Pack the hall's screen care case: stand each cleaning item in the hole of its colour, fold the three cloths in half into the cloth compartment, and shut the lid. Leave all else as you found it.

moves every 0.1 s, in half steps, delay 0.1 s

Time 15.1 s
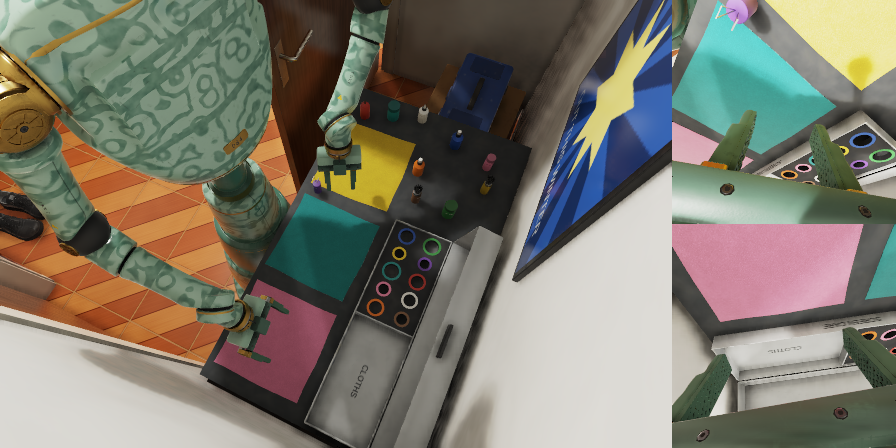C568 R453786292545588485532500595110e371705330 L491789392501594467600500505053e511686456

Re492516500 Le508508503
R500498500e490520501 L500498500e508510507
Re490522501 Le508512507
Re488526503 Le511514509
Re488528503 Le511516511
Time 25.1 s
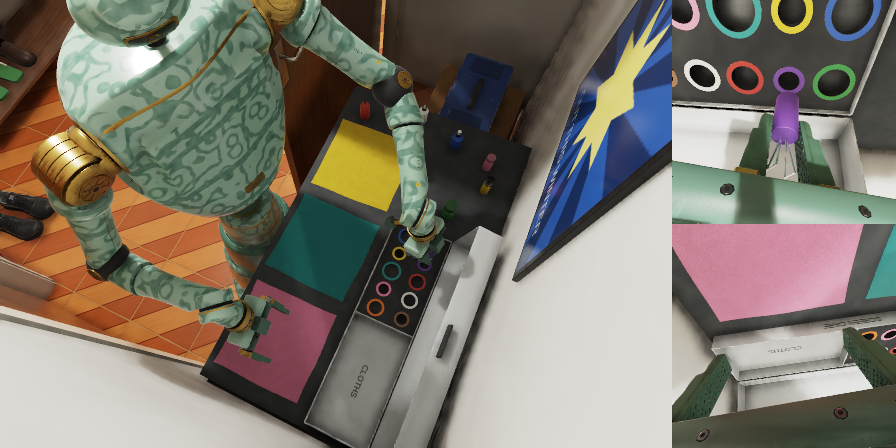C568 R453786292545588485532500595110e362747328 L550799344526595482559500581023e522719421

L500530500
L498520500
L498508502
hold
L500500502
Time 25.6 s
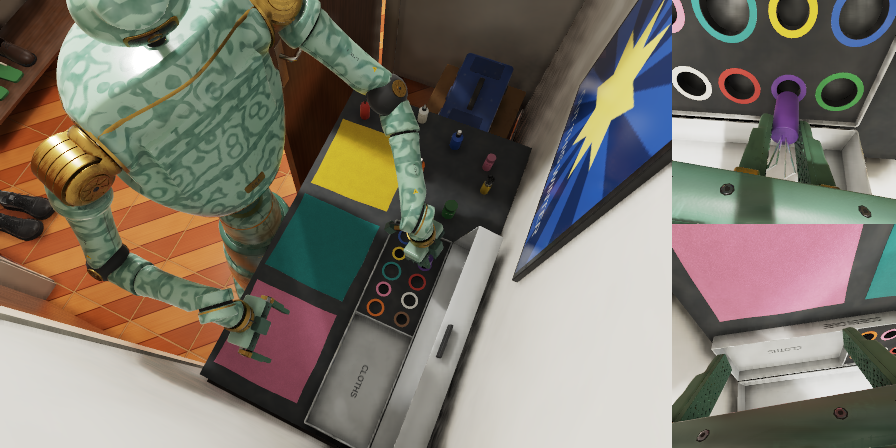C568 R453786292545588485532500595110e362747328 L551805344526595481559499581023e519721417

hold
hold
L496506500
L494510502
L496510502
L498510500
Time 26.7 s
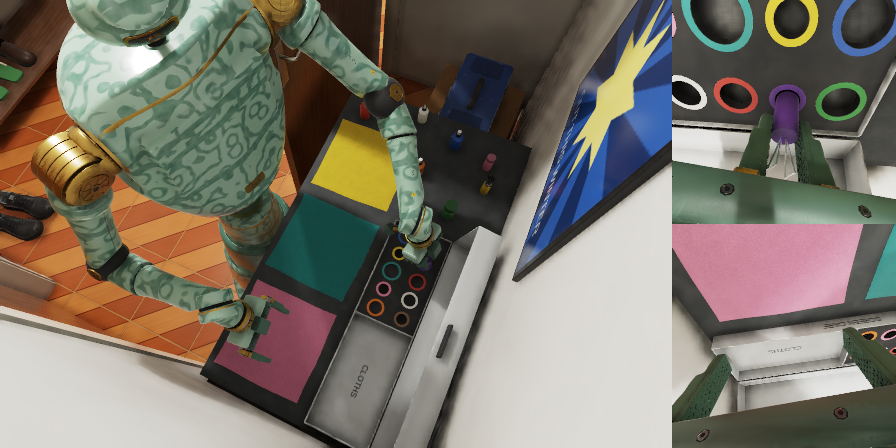C568 R453786292545588485532500595110e362747328 L550809344526595482559499581023e517723416

L500508500e500496494
Le498500498
hold
hold
L500504502
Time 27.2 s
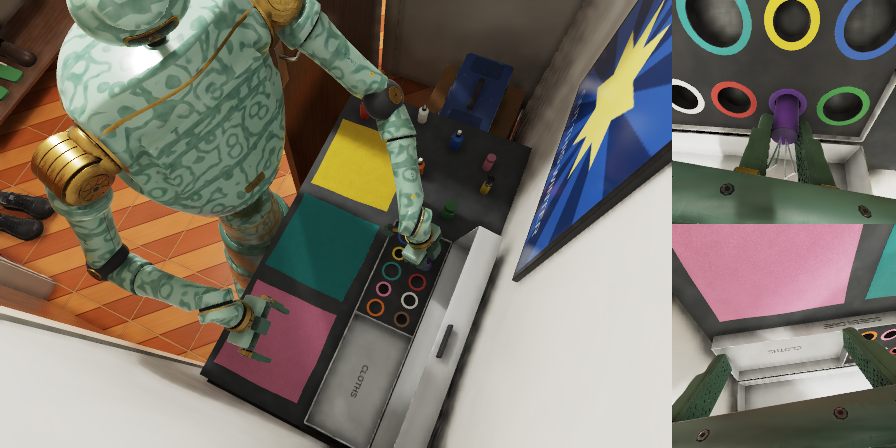C568 R453786292545588485532500595110e362747328 L550810344526595482559499581023e517723415

L500510502
L498514500
L498512500
L500510500
L500508500
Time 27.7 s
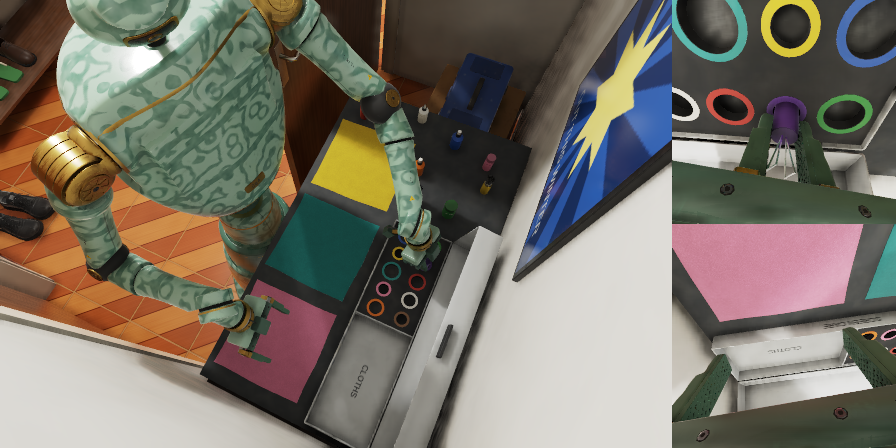C568 R453786292545588485532500595110e362747328 L550814344526595482559499581023e515724413

L500506500
L500506500
hold
hold
L500506500500498500535
hold
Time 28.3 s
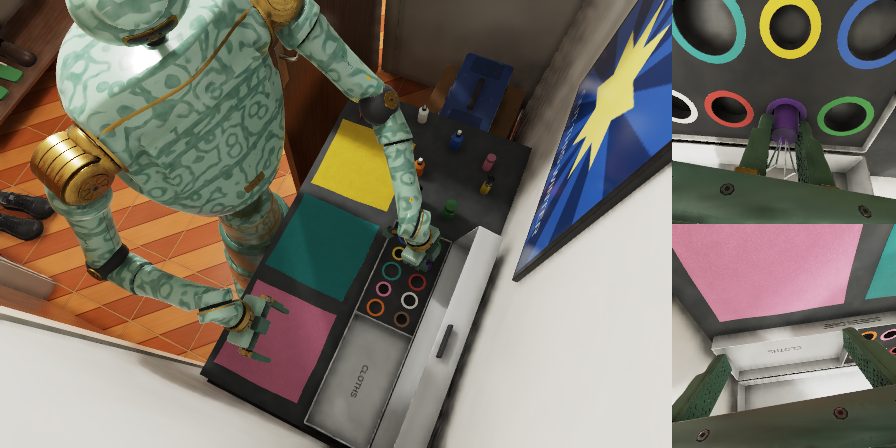C568 R453786292545588485532500595110e362747328 L550814344526595482559499581023e515724413

L500502500498500500500
hold
hold
hold
hold
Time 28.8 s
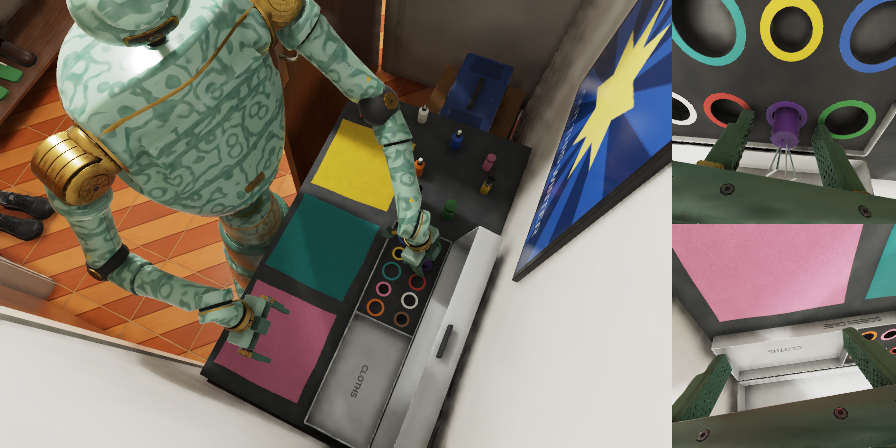C568 R453786292545588485532500595110e362747328 L550815344526595481559500581058e514724413

L500488500
L500474500
L500456500
L500442504
L501436520
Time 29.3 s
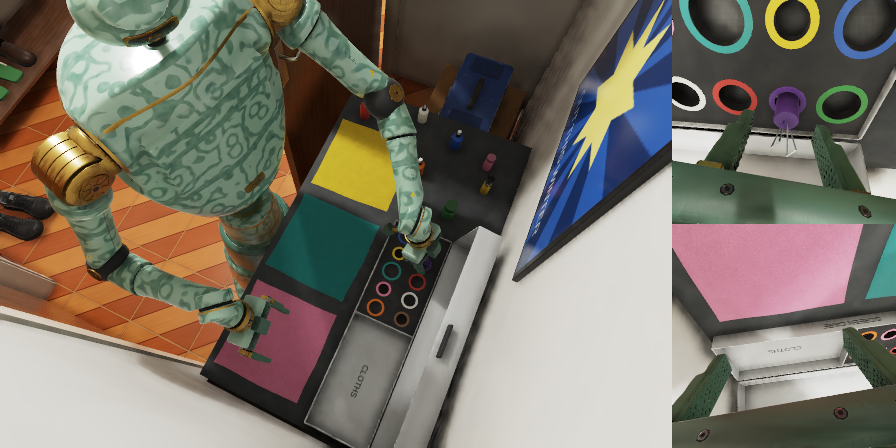C568 R453786292545588485532500595110e362747328 L550807344527594481559500581058e517723416

L503438542
L504450568502496500500e533472578
L506466590502490500500e527472586
L506484600500478498500
L506496602500468496500
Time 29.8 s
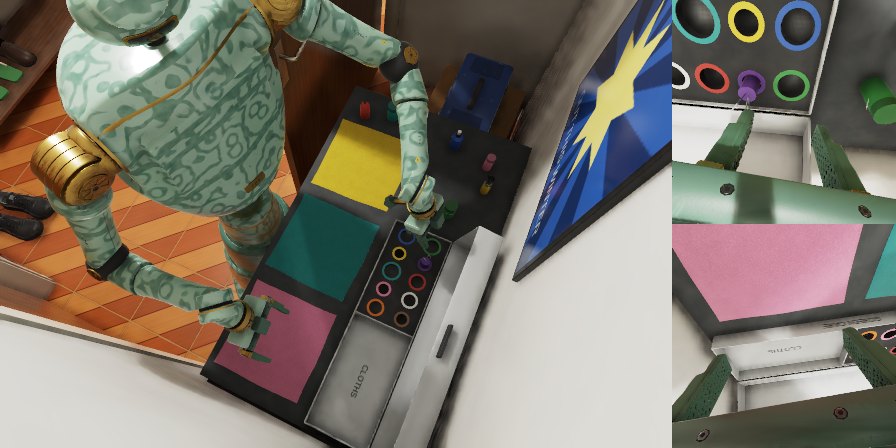C568 R453786292545588485532500595110e362747328 L551794361529594483554499584058e526716435

L508500602502466494500
L508500604502466494500
L508502604502464494500
L508502602502464494500
L506500602502464494500
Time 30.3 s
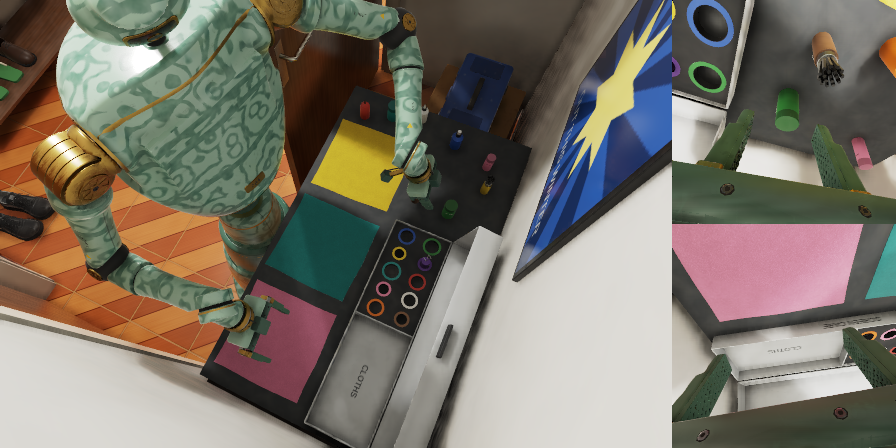C568 R453786292545588485532500595110e362747328 L553794389538592494523497597058e525713456

L506498602502466494500
L506500602502466494500
L506500602500466494500e493466551
L506498602500466494500
L508498602502464494500
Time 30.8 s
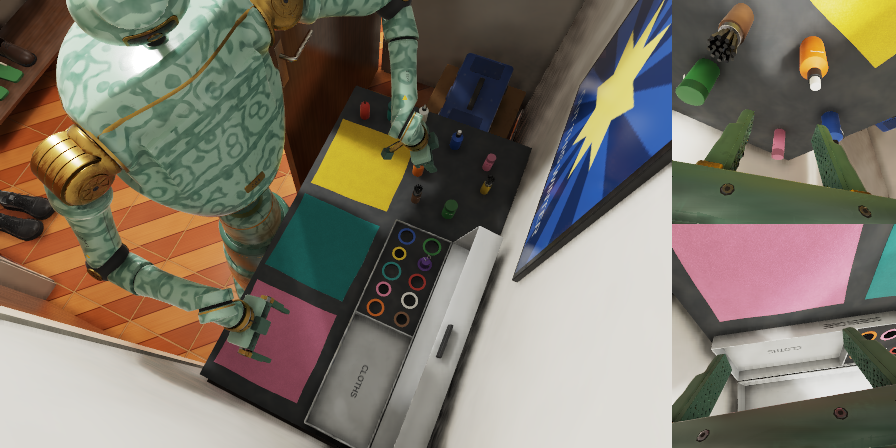C568 R453786292545588485532500595110e362747328 L555794418544590507490497599058e523706472

L506500602502464494500
L504498602502466494500
L504498600502466494500
L506500600502466492500
L506502598500466494500
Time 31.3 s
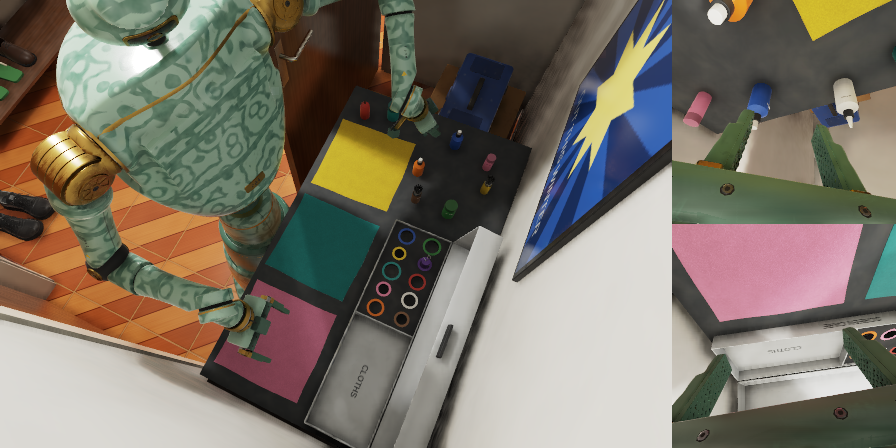C568 R453786292545588485532500595110e362747328 L557794446544587523457498590058e519697484

L504508594500470494500
L503522578502482496500
L502534560
L500538540
L502536526
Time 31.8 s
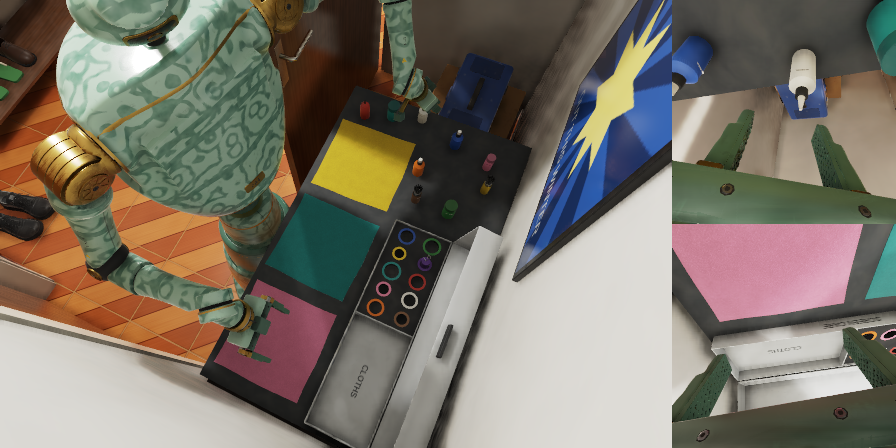C568 R453786292545588485532500595110e362747328 L558800467542585531442500581058e517693488

L501528512
L498522502
L498512500
hold
hold
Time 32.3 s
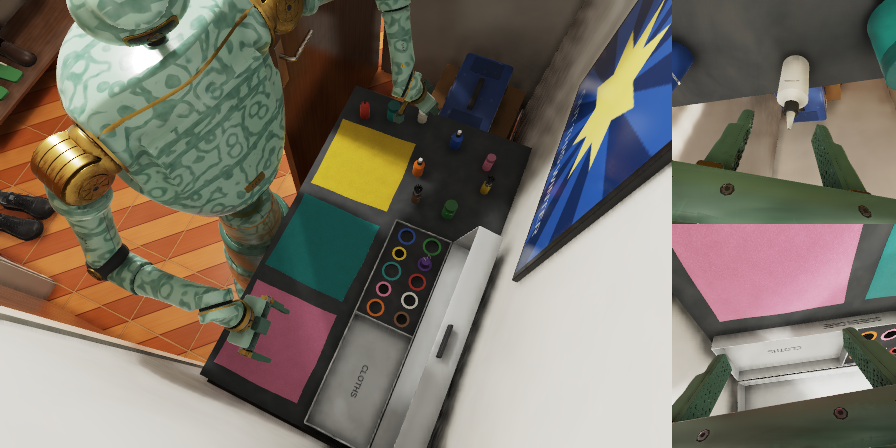C568 R453786292545588485532500595110e362747328 L558806470542585531442499581058e516698487

L496508498
L492518498
L492524498
L492526497498498500500
L494526496
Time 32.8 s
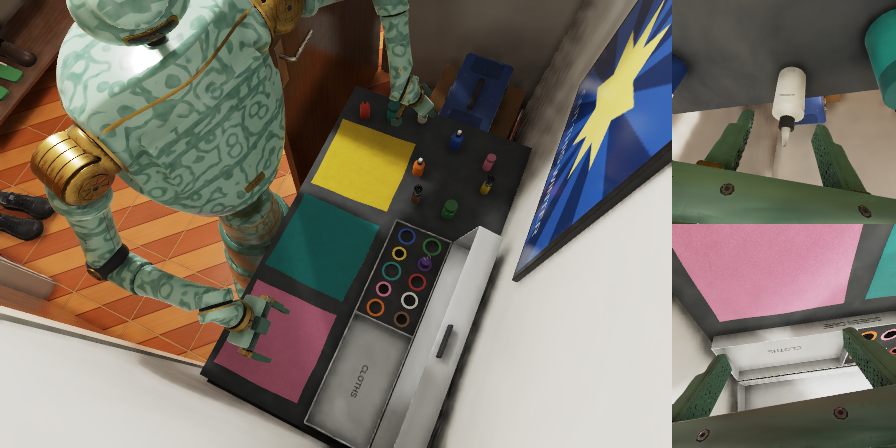C568 R453786292545588485532500595110e362747328 L557810469542585531442500581058e516701486

L498522498
L498516500
L498512500
hold
L500502500
